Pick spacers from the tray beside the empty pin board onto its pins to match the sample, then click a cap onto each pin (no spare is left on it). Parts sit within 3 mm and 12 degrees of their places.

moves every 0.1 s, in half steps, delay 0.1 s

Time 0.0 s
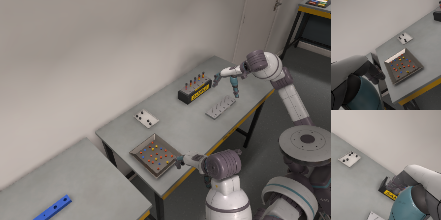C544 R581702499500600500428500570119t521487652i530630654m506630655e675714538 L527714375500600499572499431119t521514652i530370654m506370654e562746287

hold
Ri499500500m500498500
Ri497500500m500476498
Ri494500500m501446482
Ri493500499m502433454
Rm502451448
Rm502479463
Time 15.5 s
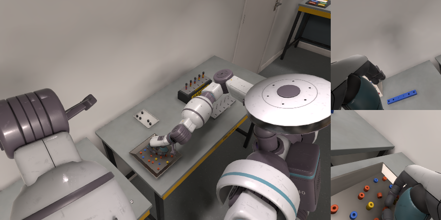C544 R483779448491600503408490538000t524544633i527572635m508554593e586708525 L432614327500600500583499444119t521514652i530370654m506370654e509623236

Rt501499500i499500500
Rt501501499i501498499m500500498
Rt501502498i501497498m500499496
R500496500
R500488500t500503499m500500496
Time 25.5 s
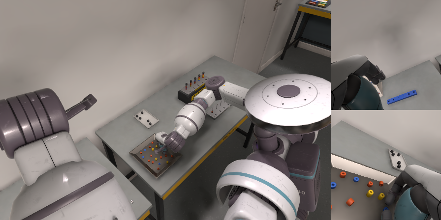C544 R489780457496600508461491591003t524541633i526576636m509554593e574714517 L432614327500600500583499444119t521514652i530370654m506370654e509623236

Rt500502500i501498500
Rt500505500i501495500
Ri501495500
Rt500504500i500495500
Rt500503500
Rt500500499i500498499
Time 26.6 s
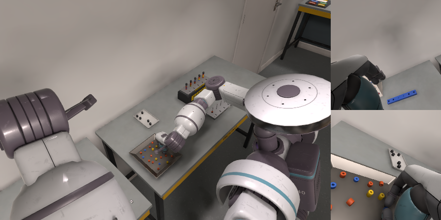C544 R489779457496600508461491591000t525544633i527570635m509554588e574714517 L431614327500600500583499444119t521514652i530370654m506370654e509623236

R509470507t500503499e505478511
R518460518e520474518
R543462537500498500500e552472532
R567466557500496500500e584466545
R580474567500496500500e606464548
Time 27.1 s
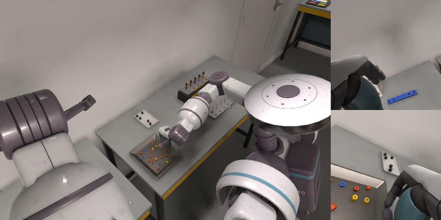C544 R496771463495600509460490591000t524544633i527570636m509554585e579708522 L431614326500600500583499444119t521514652i530370654m506370654e509623236

R583476571500494500500e618462545
R585482571e627464537
R585486571500496498500t500504499e634466531
R583486571500494498500m500500499e640462522
R585490571i501496498m500500498e643462513
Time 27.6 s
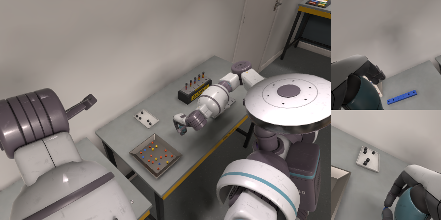C544 R518765482495600508455490589000t524545633i527570636m509554585e612699533 L432614327500600500583500444119t521514652i530370654m506370654e509623236

R585490571500496500500t501504498m500501497e649462503
R585490571500494500500e654462490
R587492570500494500500e654462478
R585492571500496500500m500500499e652458470
R585496573500496500500
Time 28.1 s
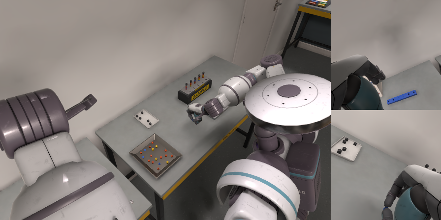C544 R542763501495600508451490586000t524545634i527570636m509555582e652688532 L432614327500600500583500444119t521514652i530370654m506370654e509623236

R585496573500494500500
R585496571
R585496571500496502500
R581498569500494502500
R576500564
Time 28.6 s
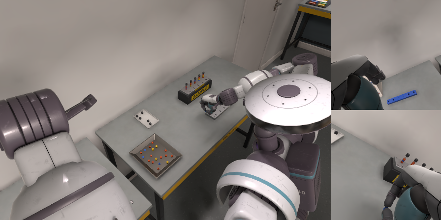C544 R565762521494600508447490584000t524545634i527570636m509555581e688678517 L432614327500600500583500444119t521514652i530370654m506370654e509624236

R558502548500498500500e563484450
R538504532
R516504518
Rt500503499i500497499
Rm500500502
